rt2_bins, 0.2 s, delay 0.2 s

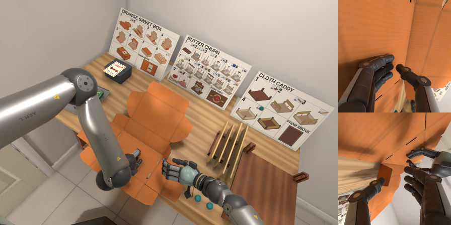R 532 -89 86, 21 83 -52, -83 43 35, 43, tips 0 -31 145, 23 30 147, 0 30 147, -23 30 147. L 495 57 26, 73 0 -68, 68 -1 73, 5, tips 0 12 145, 23 -10 147, 0 -10 147, -23 -10 147. Base. Camera 210 -106 828, 59 17 -79, 50 -85 19

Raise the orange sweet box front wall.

0 122 127 128 122 109 143 171 128 128 128 128 127 128 128 127 128 128 127 128 129 129 133 125 131 133 218 128 128 128 128 127 127 128 127 127 128 127 127 128 128 128
